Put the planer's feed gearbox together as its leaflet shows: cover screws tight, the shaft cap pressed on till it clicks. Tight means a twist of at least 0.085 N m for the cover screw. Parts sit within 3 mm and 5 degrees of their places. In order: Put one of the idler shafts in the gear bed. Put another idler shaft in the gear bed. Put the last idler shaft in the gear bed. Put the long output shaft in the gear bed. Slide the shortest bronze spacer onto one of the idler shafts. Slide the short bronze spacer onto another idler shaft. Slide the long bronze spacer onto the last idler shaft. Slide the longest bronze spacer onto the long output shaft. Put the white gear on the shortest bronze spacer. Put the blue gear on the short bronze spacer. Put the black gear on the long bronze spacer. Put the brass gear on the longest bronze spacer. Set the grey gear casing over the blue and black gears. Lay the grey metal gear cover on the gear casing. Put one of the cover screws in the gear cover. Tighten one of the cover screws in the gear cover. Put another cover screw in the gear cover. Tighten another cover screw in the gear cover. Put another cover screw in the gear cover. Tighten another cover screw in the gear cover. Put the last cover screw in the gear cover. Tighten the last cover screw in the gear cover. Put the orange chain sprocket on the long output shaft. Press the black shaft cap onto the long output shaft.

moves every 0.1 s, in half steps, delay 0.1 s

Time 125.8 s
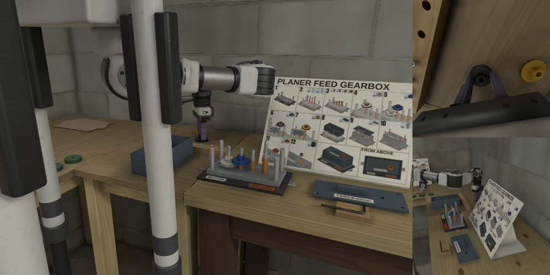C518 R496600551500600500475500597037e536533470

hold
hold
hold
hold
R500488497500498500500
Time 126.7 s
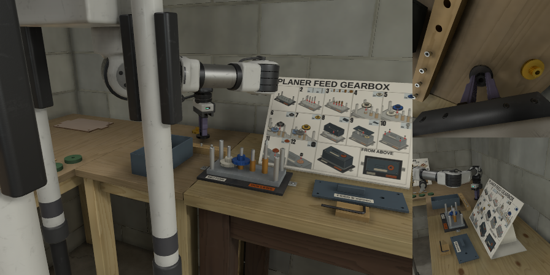C518 R498594546500600500464500593019e538530467

R535468418500448500500
R538472416498446501500
R537474417497446500500
R535476416499446498500e519480413
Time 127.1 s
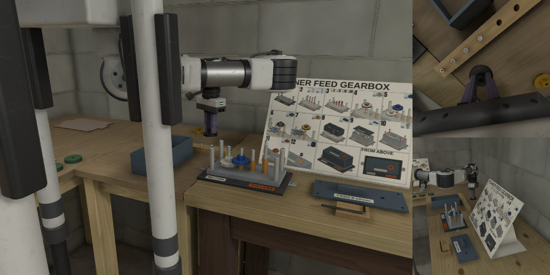C518 R506587529500600501432500573019e545526450

R537476414500446500500e516478405
R538474416498446501500
R538476416498446501500
R537476417500446500500
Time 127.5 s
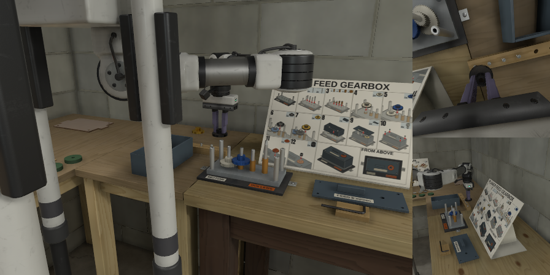C518 R514581511500600500408500540019e548522430

R537474417500446500500
R538474416499446498500e485482403
R538476416499446498500
R537476417498444501500
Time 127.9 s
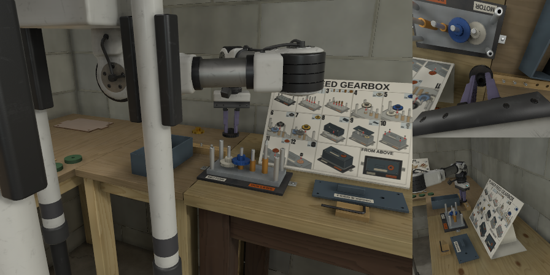C518 R522576492501600501400501500019e547520408

R537476417498446501500
R535484421500448500500e464500415
R532490431500454500500e464500422
R522500452499468498500
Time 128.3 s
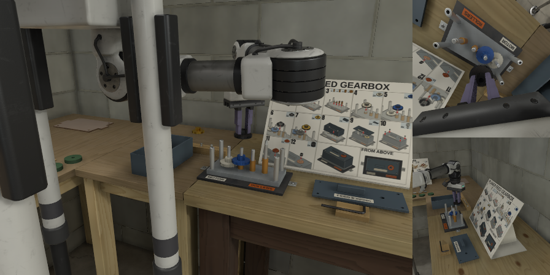C518 R529572475500600500408500461019e540519387

R512510472499482498500
R506508488500490500500
R502504496
hold
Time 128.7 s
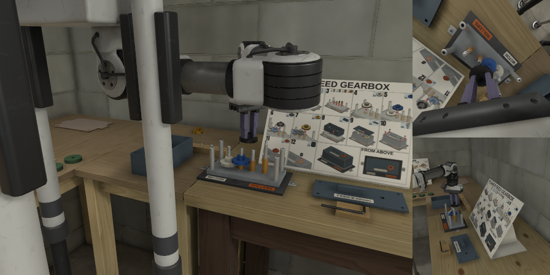C518 R532573469500600500414500450019e535521379

hold
hold
R504502495
R508506487500502500500
R513510476
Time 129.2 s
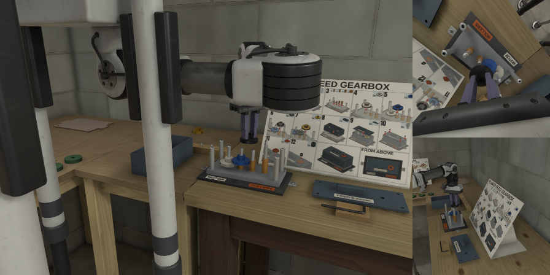C518 R532573468500600500414500450019e535521378

R513514471
R509518479
R504518492
R502516499
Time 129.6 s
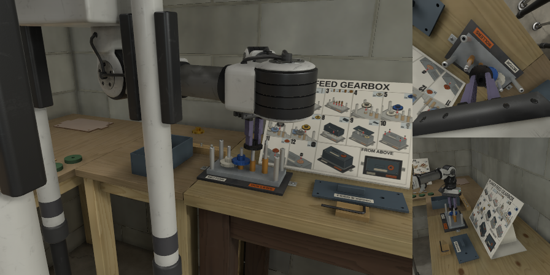C518 R535577464500600500413500451019e532523373

R500512500
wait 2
R500500500
hold
R500502500
R500510500
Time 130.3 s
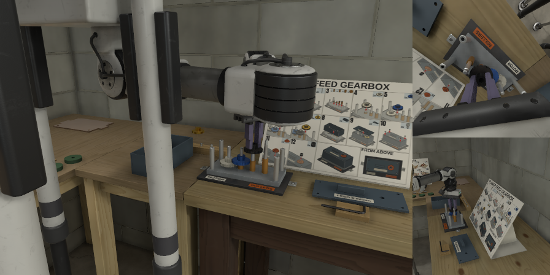C518 R535579464500600500413500450019e531525373

R500520500
R500528500
R500532500
R500524500
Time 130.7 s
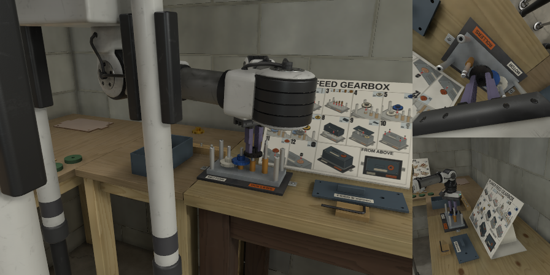C518 R535583464500600500413500450019e531527373

R500514500
R500506500
hold
hold
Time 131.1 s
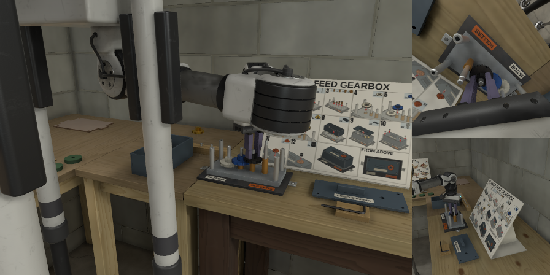C518 R535586464500600500413500450019e531529373

R500502500500500500515
R500502500500500500508
hold
hold
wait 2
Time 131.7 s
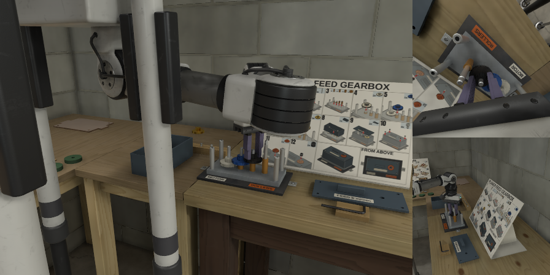C518 R535587464500600500413500450027e531529373

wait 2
R500488500e501488502
R500474500500500500509e502476499
R500460503e505476507
R497456510
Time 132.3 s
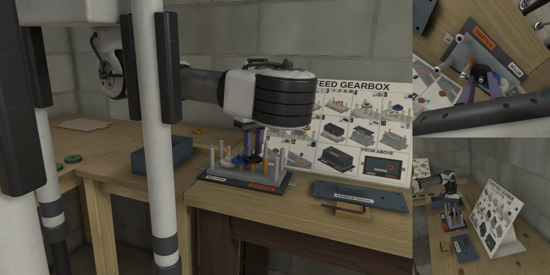C518 R535583464500600500413500450028e531526373

R488464531
R480478554
R471498577
R466508590
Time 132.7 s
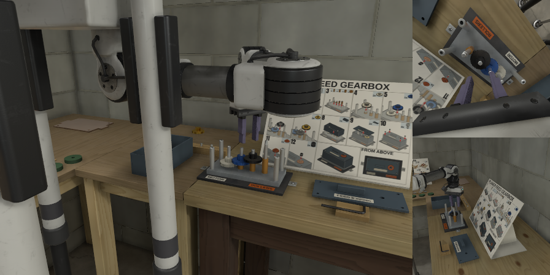C518 R531576472500600500413500450036e536523380

R463514596e546496609
R462514598500500500500
R462514598
R461516597
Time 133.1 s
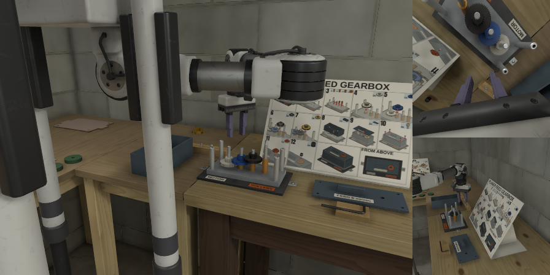C518 R523579493500600500413500450036e545523403

R464514597
R464514597
R464514597e496504608
R464514597e490502606
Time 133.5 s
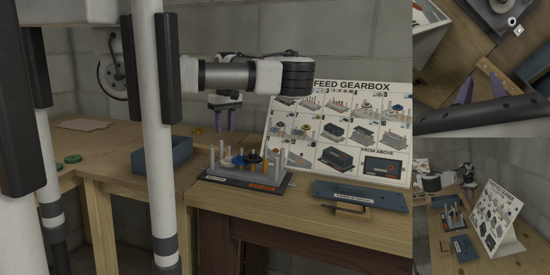C518 R515582515500600500413500450036e548525427

R462514598e482504606
R462514598e476508603
R464514597e471504597
R464514597502500499500
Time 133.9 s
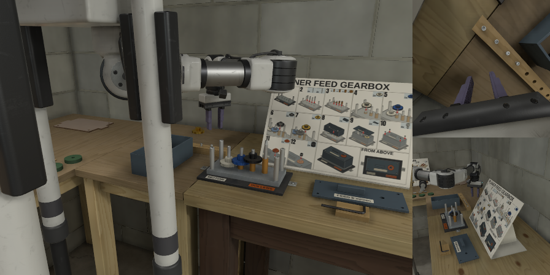C518 R507585536500600499413499450036e545526451

R465514599
R465514599
R465512599
R464512597e441500586
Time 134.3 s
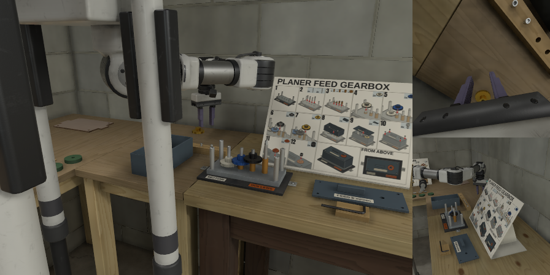C518 R499588557500600499413499451036e536528472

R466512590
R471510580
R482506557
R490504534
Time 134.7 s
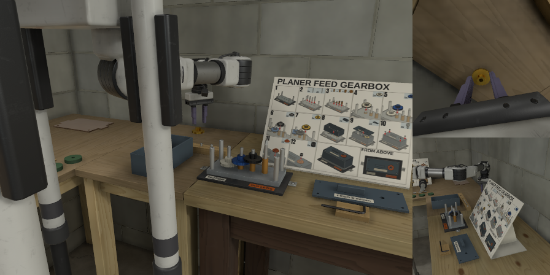C518 R492591575499600499413499450036e523529489

R497500517502500499500
hold
R501500502
hold
hold
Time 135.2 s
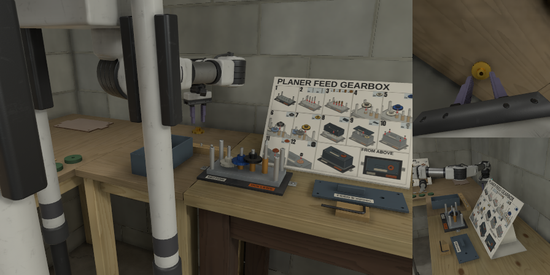C518 R491591579500600500413500450036e519529493

hold
R502506499
R500516500
R501530502
R501536502
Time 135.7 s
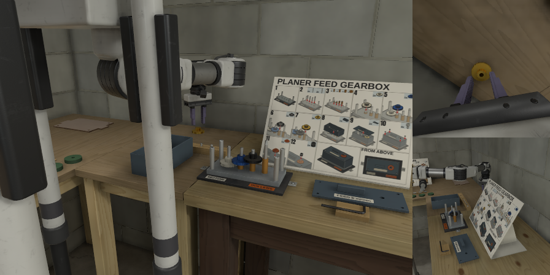C518 R491594579500600500413500450036e519530493

R500530500
R500522500e499504498
hold
R500502500
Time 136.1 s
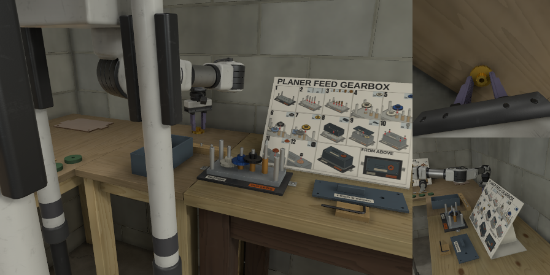C518 R491599579500600500413500450036e518533493

hold
R500500500500498500463
hold
hold
hold
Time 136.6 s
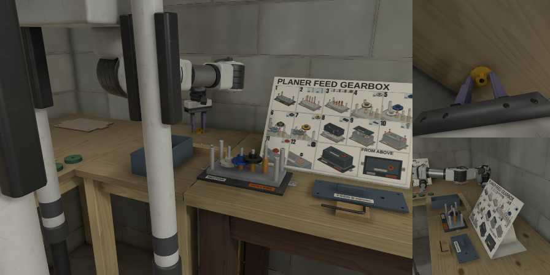C518 R491600579500600500414500450036e518533493

hold
hold
hold
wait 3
R502490496
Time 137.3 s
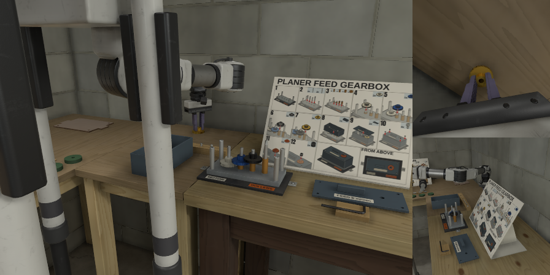C518 R491600579500600500414500450020e518533493

R505480489
R514472468
R524466444
R534464424
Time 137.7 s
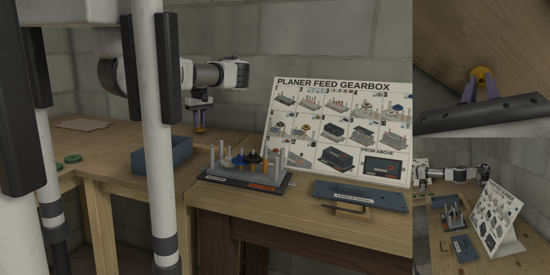C518 R493595574500600500414500450020e521531490

R538466412e565482419
R540470405e562482414
R541470402e556480410
R541472402e550488408
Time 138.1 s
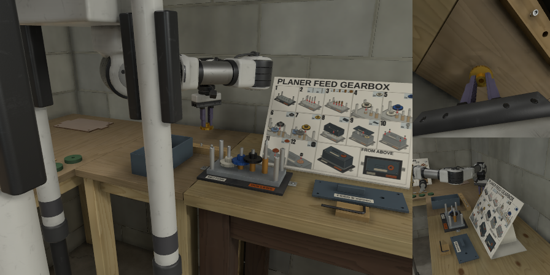C518 R502588555501600501414501450020e535528473

R541472402e545488401
R541472402e538484402
R542474401498500501500e531488399
R541474402e524490399
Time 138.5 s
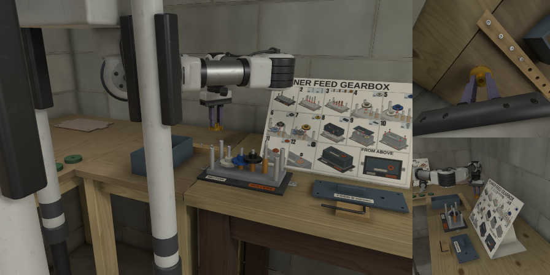C518 R510582534501600501414501450020e544525453

R542476404e519486396
R542476404
R543474403
R542474401
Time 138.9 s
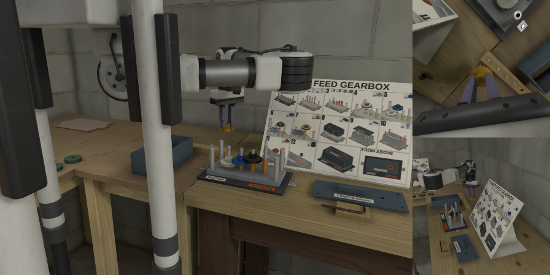C518 R519577513500600501414501450020e548522430

R541476402
R542476404e482488390
R542474404e475484393
R542474404
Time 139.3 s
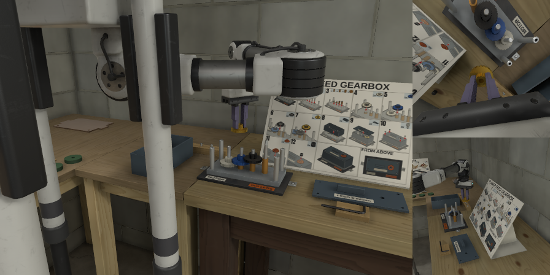C518 R529572492500600501414501450020e546521406

R542476404
R539478410
R535480421
R525486445
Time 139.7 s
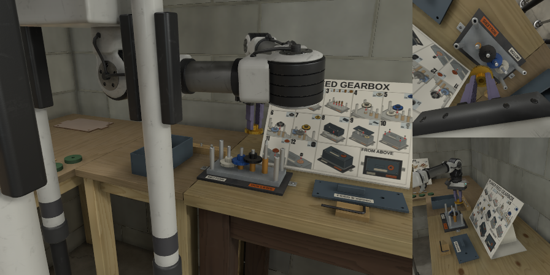C518 R537567472500600500414500450020e538520384

R514492468e481494467
R507496485
hold
R502498499
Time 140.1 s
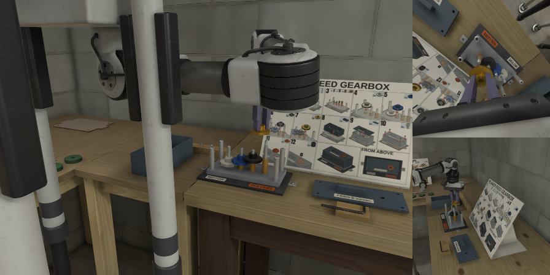C518 R540566465500600500414500450020e533520376

hold
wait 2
R503500493500502500500
R507504485
R513506476
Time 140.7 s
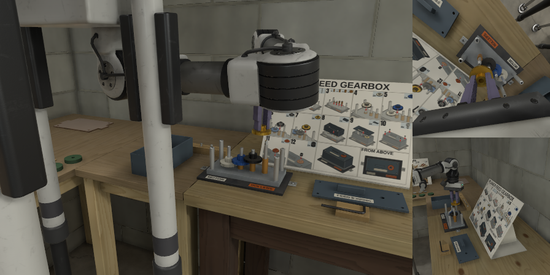C518 R540566464500600500413500450020e533520376

R516510471
R512514479
R506516491
R500514497
